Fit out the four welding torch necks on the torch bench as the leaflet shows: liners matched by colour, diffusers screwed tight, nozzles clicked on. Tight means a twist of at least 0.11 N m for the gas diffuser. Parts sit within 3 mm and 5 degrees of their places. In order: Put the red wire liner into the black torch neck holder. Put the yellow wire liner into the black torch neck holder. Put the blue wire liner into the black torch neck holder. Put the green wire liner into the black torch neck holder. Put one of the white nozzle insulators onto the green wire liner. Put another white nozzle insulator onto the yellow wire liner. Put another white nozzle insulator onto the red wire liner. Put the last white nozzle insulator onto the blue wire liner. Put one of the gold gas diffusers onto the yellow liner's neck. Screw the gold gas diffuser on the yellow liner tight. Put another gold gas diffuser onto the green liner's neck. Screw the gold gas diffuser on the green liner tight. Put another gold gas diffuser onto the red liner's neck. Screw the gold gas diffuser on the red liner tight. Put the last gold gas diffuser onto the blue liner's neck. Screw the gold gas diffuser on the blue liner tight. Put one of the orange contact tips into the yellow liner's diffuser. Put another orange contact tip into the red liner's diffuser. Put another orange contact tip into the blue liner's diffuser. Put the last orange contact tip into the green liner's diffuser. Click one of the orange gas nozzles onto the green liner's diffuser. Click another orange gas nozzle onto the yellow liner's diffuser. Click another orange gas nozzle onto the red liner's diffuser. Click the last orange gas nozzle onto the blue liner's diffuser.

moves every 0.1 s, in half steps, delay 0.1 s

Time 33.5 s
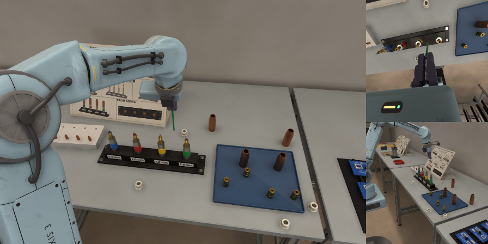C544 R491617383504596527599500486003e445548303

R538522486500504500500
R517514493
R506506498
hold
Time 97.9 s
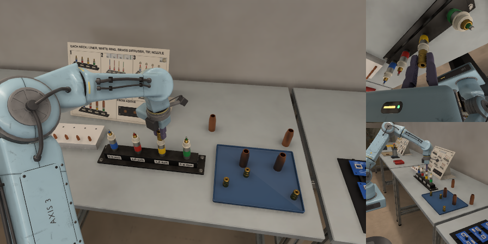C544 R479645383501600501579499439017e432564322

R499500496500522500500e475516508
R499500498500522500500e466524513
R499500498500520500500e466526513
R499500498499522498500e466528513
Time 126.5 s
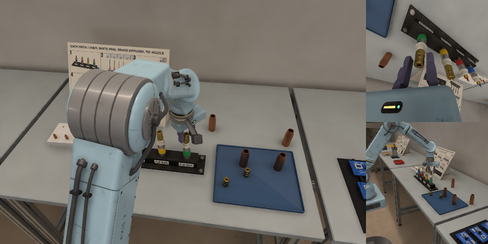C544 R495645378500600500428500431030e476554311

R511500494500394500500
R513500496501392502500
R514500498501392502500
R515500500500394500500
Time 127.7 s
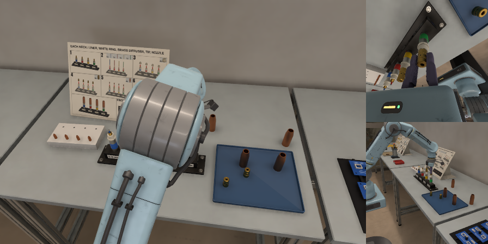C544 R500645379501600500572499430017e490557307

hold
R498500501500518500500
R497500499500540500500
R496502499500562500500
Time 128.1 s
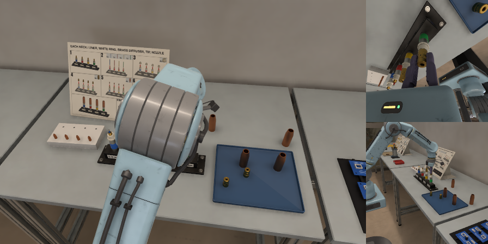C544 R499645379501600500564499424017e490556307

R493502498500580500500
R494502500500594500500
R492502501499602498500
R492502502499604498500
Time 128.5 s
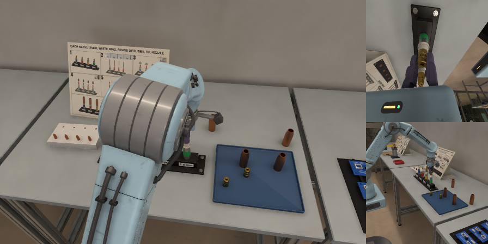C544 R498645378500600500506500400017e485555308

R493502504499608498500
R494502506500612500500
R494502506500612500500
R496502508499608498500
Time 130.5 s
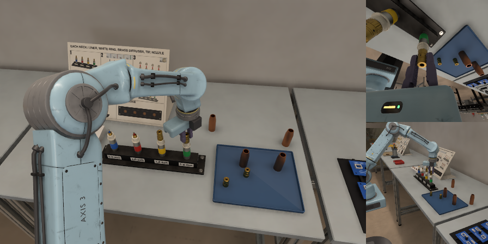C544 R500645381501600499583500556017e452562324

R502500493501608497500
R500500494501602497500
R498500494502592499500
R499500496502570499500
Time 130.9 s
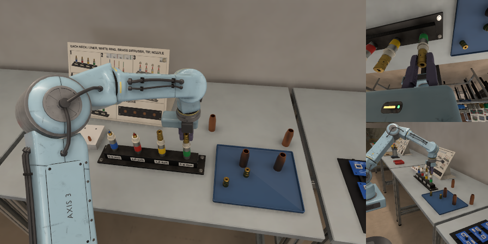C544 R500645380500600499596499472017e441569329

R499500498499550498500
R499500498499528498500
R500500500
hold
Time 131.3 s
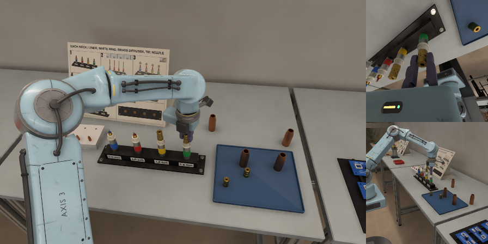C544 R499645379501600499587499450017e438571331

hold
R500500500502510499500
R500500500502518499500
R500500500500522500500
R500500500500522500500
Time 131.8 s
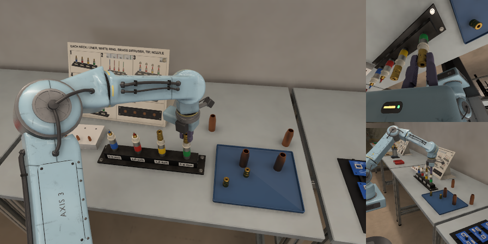C544 R499645379501600500583499444017e437572331

R500500500500522500500
R500500500500522500500
R500500500500516500500
R500500500500512500500
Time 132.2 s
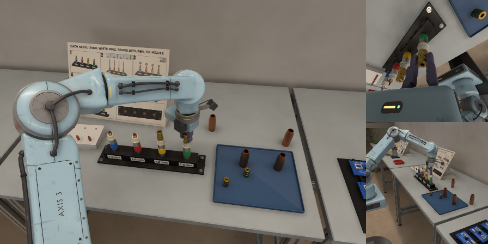C544 R499645379500600499573499431017e436573332

R500500500500510500500
R500500500500508500500
R500500500500506500500
R500500500500508500500
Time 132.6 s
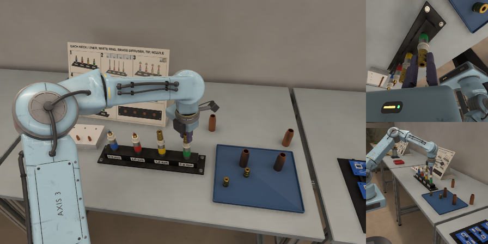C544 R499645379500600499567499426017e435574333

R500500500500508500500
R500500500500508500500
R500500500502508499500
R500500500502508499500
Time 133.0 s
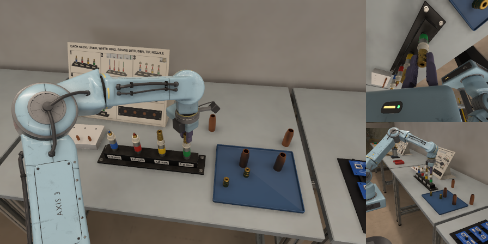C544 R499645379500600499563499423017e434575333

R500500500500508500500
R500500500500508500500
R500500500500508500500
R500500500500508500500
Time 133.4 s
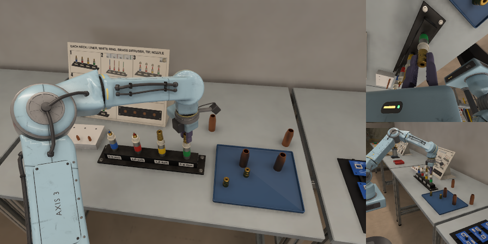C544 R499645379500600500559499419017e434575333

R500500500500508500500
R500500500500510500500
R500500500500510500500
R500500500500500500500
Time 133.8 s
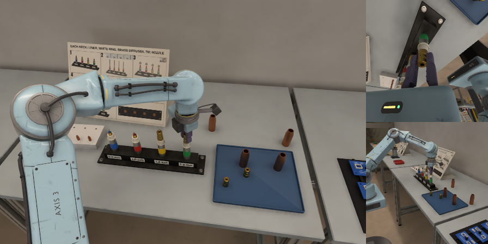C544 R499645378500600500554500416017e433576334

hold
hold
hold
hold
R500500500500498500514
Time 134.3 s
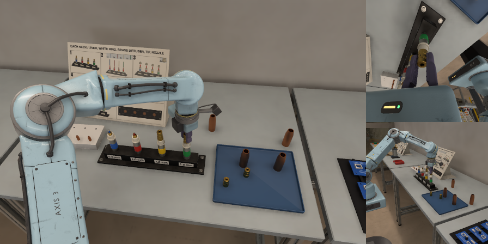C544 R499645378500600500554500416017e433576334

R500500500500498500510
hold
hold
hold
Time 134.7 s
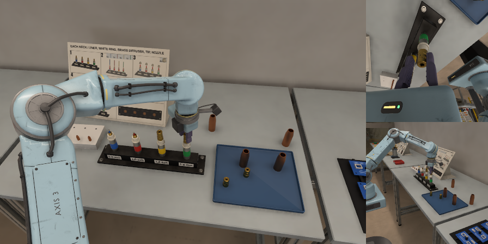C544 R499645378500600500555500416027e433576334

R502486499
R503468497500500500503
R507454496500478500500
R511452496500446500500
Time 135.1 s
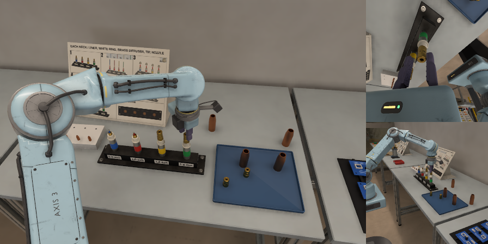C544 R499641378500600500556499417030e433575333

R520464496500424500500
R527480493500414500500
R534494494500408500500
R537504492500408500500
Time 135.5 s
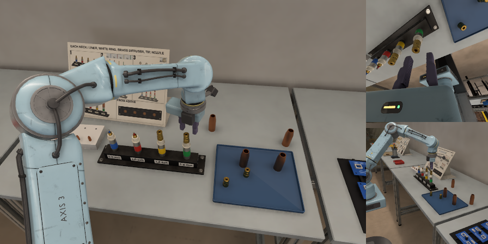C544 R504634377501600500593499463030e442565326

R537512492498410501500
R541516491498406501500
R543518490501406502500
R543522490501408502500
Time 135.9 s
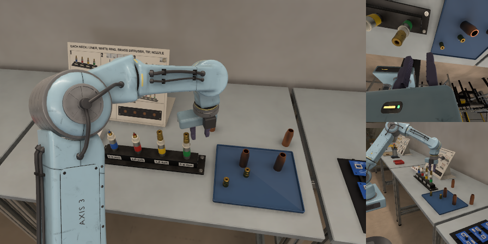C544 R514637375500600500592500540030e457560322

R543526490500406500500
R543528490500408500500
R543528489500408500500
R543528490500408500500
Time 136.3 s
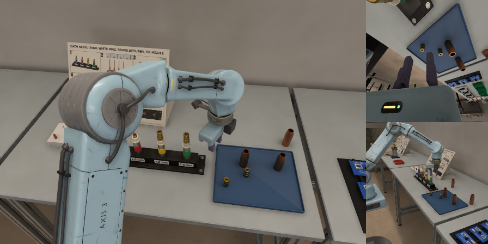C544 R522643373500600500552500586030e467560321

R543530490500408500500
R545534490500406500500
R543536490500406500500
R541536491500406500500
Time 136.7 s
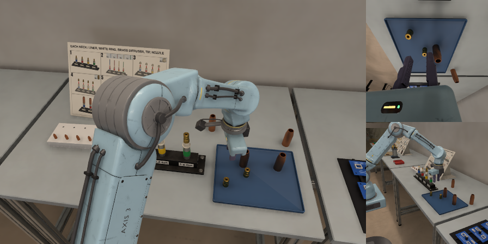C544 R532650371500600500483500599030e479562319

R537534490500408500500
R537536490500408500500
R531536492502410499500
R525532494502414499500
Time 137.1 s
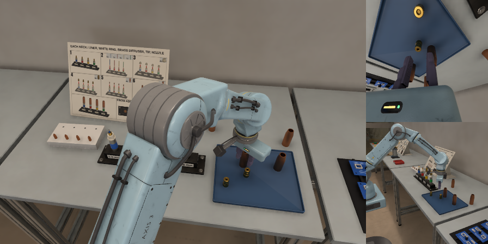C544 R540657369500600500424500565030e491565318

R517526495500432500500
R512518498500452500500
R504508499500474500500
R502502499500490500500
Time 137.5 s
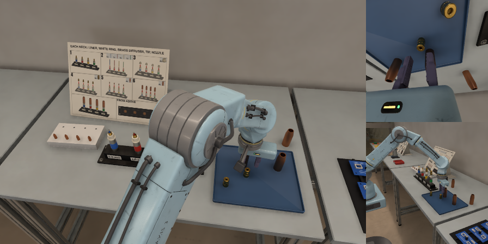C544 R544662368500600500403500524030e499568316

hold
hold
R499514496
R499530496
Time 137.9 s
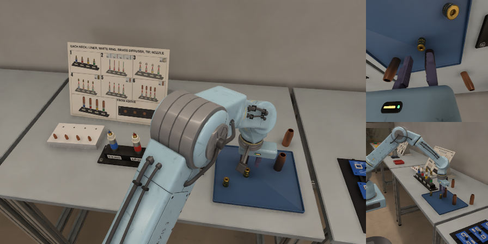C544 R544663368500600500402500522030e500568316

R501542496
R503544497
R504534499
R504522499
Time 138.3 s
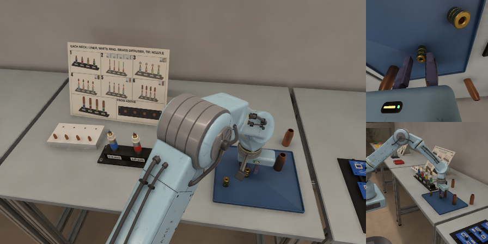C544 R544672367500600500402500522030e502571318

R504510499
hold
hold
R500500500500500500470
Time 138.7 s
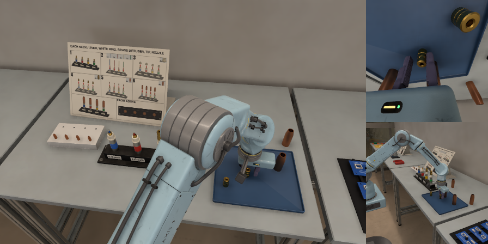C544 R545674367500600500402500522030e503573319

hold
hold
hold
hold
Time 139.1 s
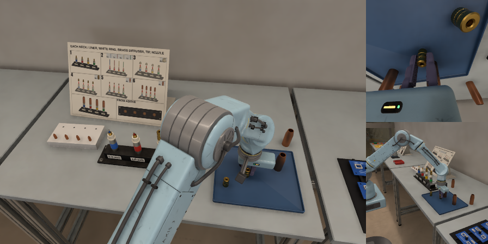C544 R545674367500600500402500522017e503573319

hold
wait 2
R496480501500494500500
R492456502500486500500
R482430504502474499500
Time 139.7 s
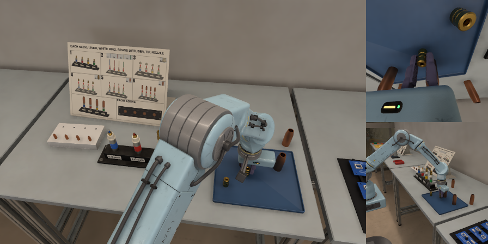C544 R545671367500600500402500519017e502572318

R471414507500460500500
R453406511500446500500
R439416513500440500500
R427426515500436500500
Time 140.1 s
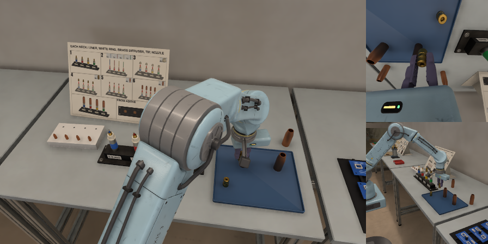C544 R537652369500600500401500486017e497563311

R418434518500430500500
R413446517500430500500
R409452518500430500500
R407460519500432500500
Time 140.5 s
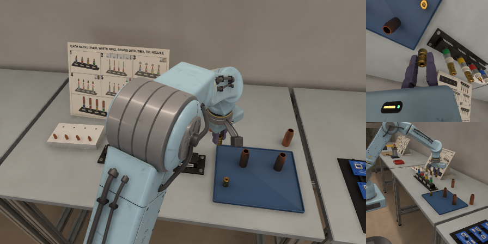C544 R518639372501600500422501438017e488555305

R405468520499432503500
R405474520499432503500
R408480521500432500500
R408484521502432499500
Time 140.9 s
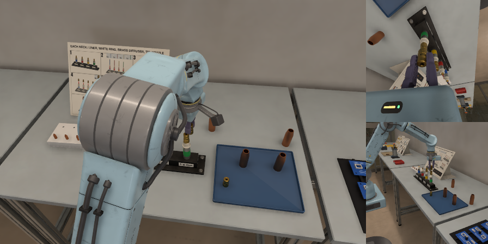C544 R498632377500600500463500407017e482551303

R405488520500430500500
R409494518500432500500
R411500518501432502500
R417506516501432502500
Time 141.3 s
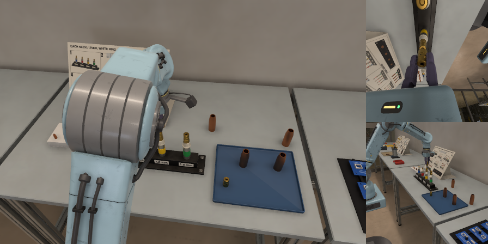C544 R477630381501600500516500401017e477551304

R421512517500434500500
R431524516500436500500
R445532511500438500500
R466530506501454502500
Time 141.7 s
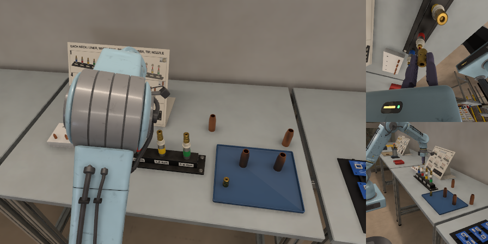C544 R461634384501600500562499421017e474553309

R478524505501468502500
R490512501500484500500
hold
hold
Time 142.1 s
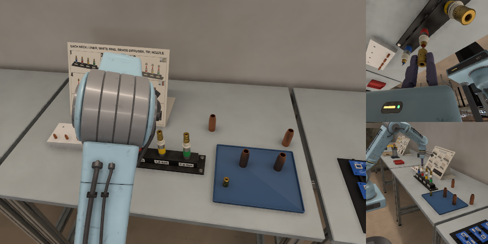C544 R457638385501600500577500436017e475555312

hold
R503512503
R506524505501500497500
R505526503
R502518499
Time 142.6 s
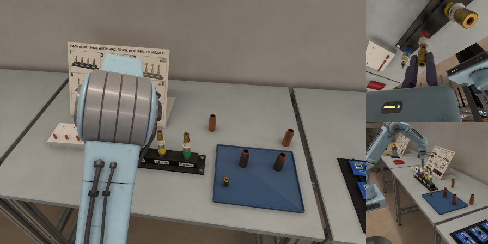C544 R458641386501600500577499436017e475556314

R499514498
R500514500
hold
hold
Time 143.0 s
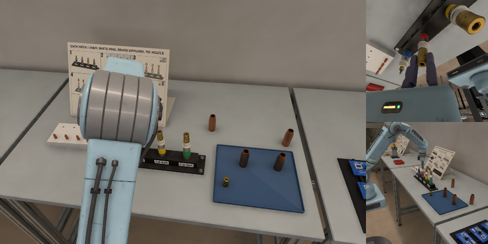C544 R458644386502600501577499436017e475557315

R500504500500520500500
R497504499500542500500
R496504499500564500500
R495504497500584500500
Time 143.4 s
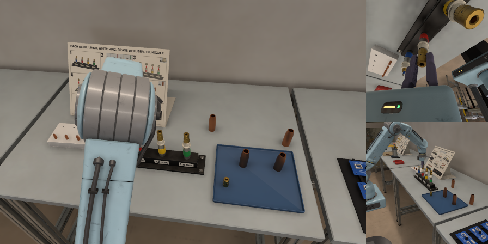C544 R458644385502600501566499425017e474556315

R494504500500598500500
R492504501500608500500
R492504502499614498500
R493504504499612498500
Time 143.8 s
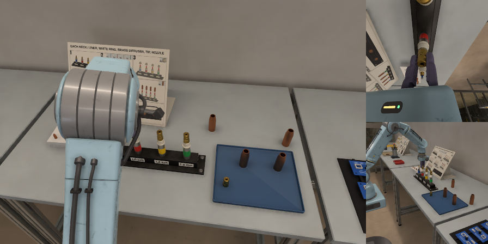C544 R456644385501600500502500400017e468555314

R494504506500610500500
R494504508500610500500
R497504509500610500500
R497504511500612500500
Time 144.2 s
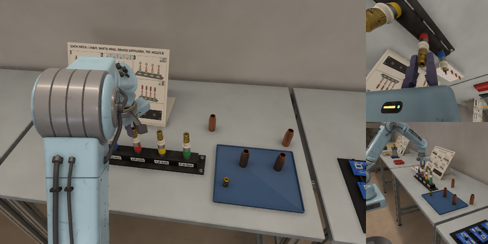C544 R454644386501600500427501431017e461555315

R499504511500612500500
R502504512500614500500
R504504511500618500500
R506504511500616500500
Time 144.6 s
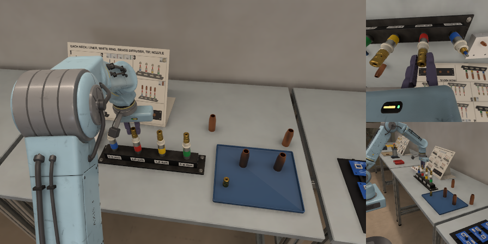C544 R454644387500600499400500509017e454555316

R507504510500616500500
R509504508500616500500
R510504505500616500500
R512504505500616500500
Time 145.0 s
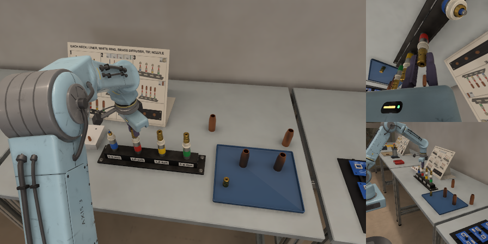C544 R455644389500600500443500582017e448557317

R511504503500616500500
R511504501500616500500
R510504497499616498500
R509504495499616498500
